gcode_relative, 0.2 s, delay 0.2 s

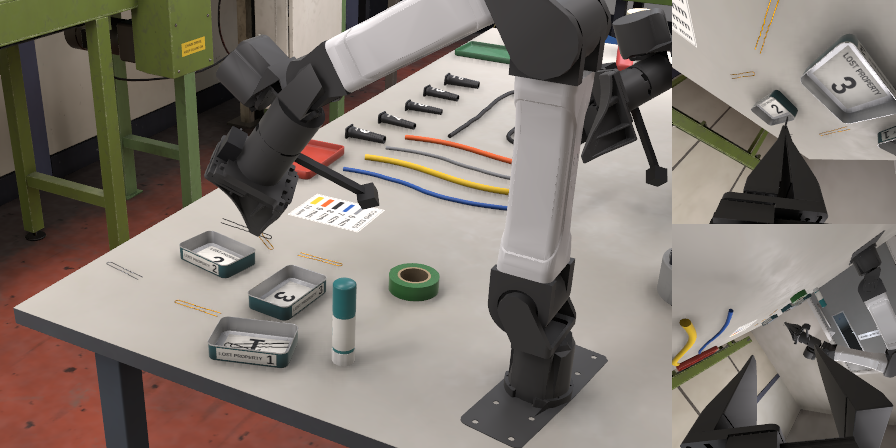R 231 -94 946, 33 90 -27, -85 41 34, 75. L 436 323 923, 60 5 -80, -48 82 -31, 0. Camera -267 1036 1413, 57 -70 -44, -77 -64 1

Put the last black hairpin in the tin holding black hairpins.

T2 G91 G1 X-36.1 Y36.1 Z-6.2 A-0.9 B7.2 C5.9 S0.0
